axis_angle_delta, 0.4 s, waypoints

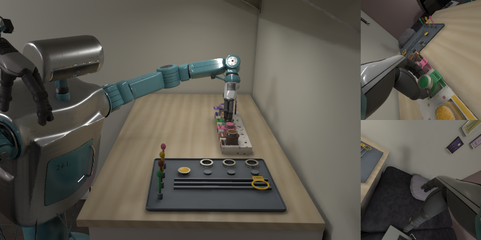R 445 -314 360, 0 0 -100, 100 0 0, 96, tips 15 -12 123, 21 106 124, 4 106 125. L 526 560 84, 0 0 -100, -39 92 0, 40, tips 15 -19 124, 24 -75 125, 6 -74 125. Base. Camera 984 -693 566, -45 82 -36, 88 48 0

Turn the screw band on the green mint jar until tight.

right position: 0.0 0.0 0.0
left position: 0.0 0.0 0.0; rotation: 0.04 -0.02 -1.00 8.8; gripper: 4.6; thumb: 0.0 0.2 0.0; index: 0.0 -0.4 0.0; middle: 0.0 -0.4 0.0
